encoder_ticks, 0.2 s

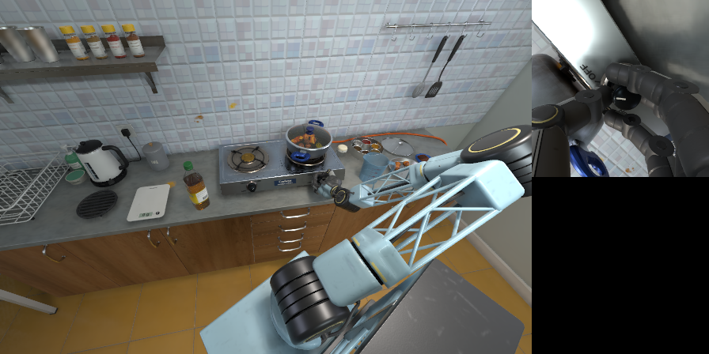R joints 106 58 42 131 146 39 6, 453 -531 70, 80 -39 -45, -6 70 -71, 25, tips 0 -19 173, 30 -7 171, 0 29 179, -30 -9 171. Torso joints 517. Base. Head -36 45. Camera 5 155 851, 57 -42 -71, -59 -80 0
3251,2705,2521,3538,3713,2495,2111,25,0,-19,173,30,-7,171,0,29,179,-30,-9,171,517,0,0,2048,1633,2559

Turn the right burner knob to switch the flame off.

3250,2708,2519,3537,3718,2492,2115,10,0,3,163,30,-7,171,0,5,171,-30,-9,171,516,0,0,2048,1634,2559
